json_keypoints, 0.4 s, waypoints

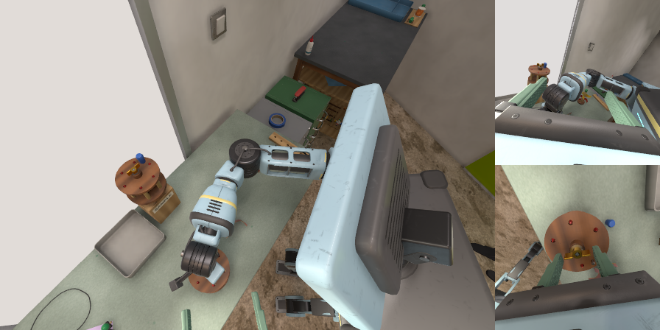R 470 21 967, 1 -2 -100, 83 -56 2, 56. L 398 118 1297, 28 -95 -12, -95 -29 10, 110. Base. Camera 379 101 1757, -1 -51 -86, -100 -7 5
{"right": {"points": [468.9, 23.7, 1086.8, 438.7, 42.4, 966.1, 501.8, 0.1, 967.6]}, "left": {"points": [364.9, 232.2, 1310.8, 336.5, 98.9, 1303.3, 460.3, 136.7, 1290.6]}, "base": [0.0, 0.0, 0.000]}

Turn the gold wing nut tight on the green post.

{"right": {"points": [470.7, 26.4, 1086.4, 440.4, 45.2, 965.7, 503.6, 3.0, 967.2]}, "left": {"points": [365.1, 232.5, 1310.7, 336.7, 99.2, 1303.3, 460.5, 137.0, 1290.4]}, "base": [0.0, -0.1, 0.000]}
